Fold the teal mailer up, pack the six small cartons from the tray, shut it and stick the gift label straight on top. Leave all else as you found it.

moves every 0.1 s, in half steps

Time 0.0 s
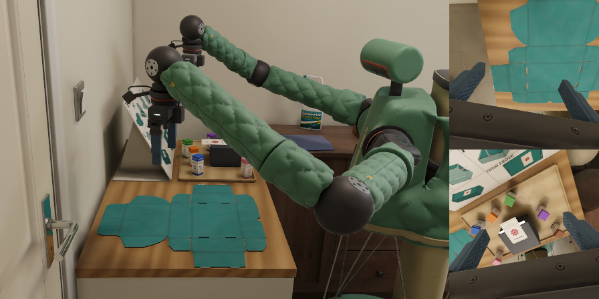C520 R474599686500600500519500598110e545597776 L468605525500600500519500598110e565604465

R504498502 L504496502
L503498503
R501498502e494502492 Le493496504
R501498502e493498495 Le494488502
Re493494498 Le497484500
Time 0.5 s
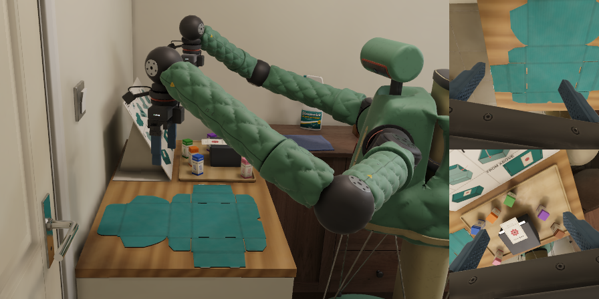C520 R474599686500600500519500598110e545597777 L467605525500600500519500598110e565602464

Re494492500 Le499480498
R504500502e494492500 Le500476497
Re494490500 L503498500e502476499
Re497486500 Le499472498
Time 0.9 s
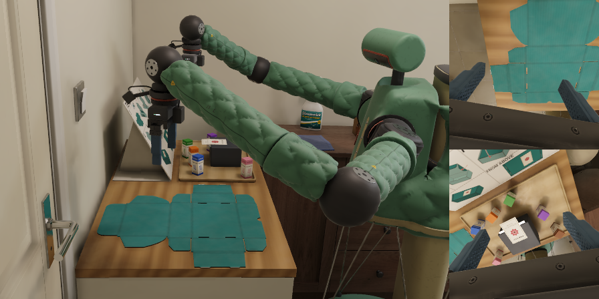C520 R474599686500600500519500598110e546593778 L467605525500600500519500598110e567597463

Re494488500 Le499474498
Re496488498 L503494503e497474500
Re495490497 Le497476500
Re493492495 Le496480501
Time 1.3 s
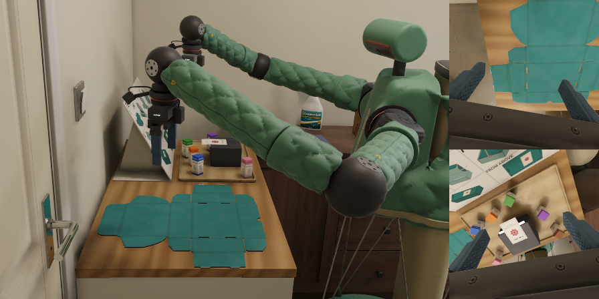C520 R474599687500600500520500598110e546590780 L468605525500600500519500598110e569592462

R503494500
L503496500
hold
hold
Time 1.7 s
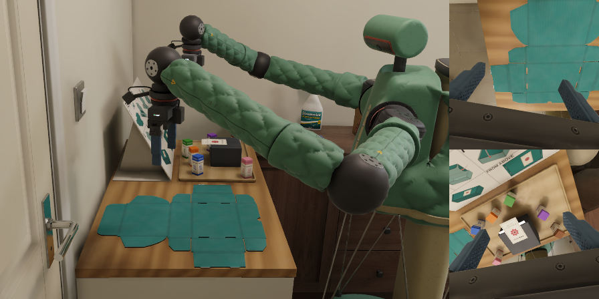C520 R474599686500600500519500598110e546589780 L467605525500600500519500598110e569590461

hold
hold
R504498505 L501494504
R505498509 L499496508 B500500502
R506498513500502500500 L496496514500502500500 B500500504
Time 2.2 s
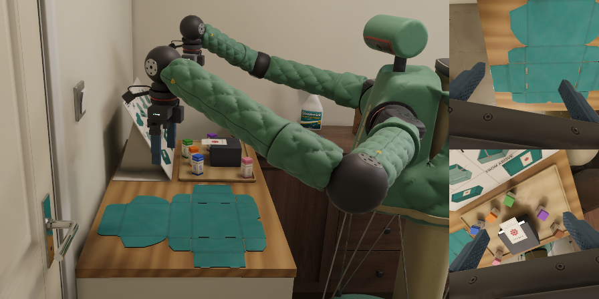C520 R474599687500600500519500598110e546589780 L467605525500600500519500598110e569590461

R509496516 L494496518 B500500506
R508496522500504500500 L491496523500504500500 B500500508
R509496526 L489496527e470488517 B500500510
R510496531500504500500 L486496533498504501500 B500500511
